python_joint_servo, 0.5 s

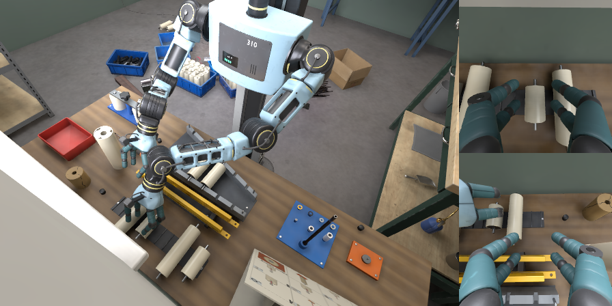R joints 31 14 -36 104 9 -92 128, 566 -103 889, 57 0 -82, 0 -100 0, 49, tips 19 -33 131, 19 32 131, -19 33 132, -19 -33 131. L joints 51 -6 -39 53 6 -69 127, 680 24 844, 57 0 -82, 0 -100 0, 49, tips 19 32 131, 19 -33 131, -19 -33 131, -19 33 131. Torso joints 678. Base. Camera 767 350 1555, -53 -29 -80, -56 83 7
right.servo_j([0.535, 0.243, -0.627, 1.815, 0.153, -1.608, 2.231])
right.gripper.move(0.049)
right.move_thumb(0.019, -0.033, 0.131)
right.move_index(0.019, 0.032, 0.131)
right.move_middle(-0.019, 0.033, 0.132)
right.move_ring(-0.019, -0.033, 0.131)
left.servo_j([0.887, -0.108, -0.683, 0.920, 0.099, -1.202, 2.221])
left.gripper.move(0.049)
left.move_thumb(0.019, 0.032, 0.131)
left.move_index(0.019, -0.033, 0.131)
left.move_middle(-0.019, -0.033, 0.131)
left.move_ring(-0.019, 0.033, 0.131)
torso.move(0.678)
base.move(0.000, 0.000, 0.000)

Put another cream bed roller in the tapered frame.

right.servo_j([0.527, 0.254, -0.621, 1.797, 0.154, -1.576, 2.223])
right.move_ring(-0.019, -0.033, 0.132)
left.servo_j([0.885, -0.107, -0.682, 0.917, 0.100, -1.194, 2.220])
left.move_thumb(0.019, 0.033, 0.131)
left.move_ring(-0.019, 0.034, 0.132)
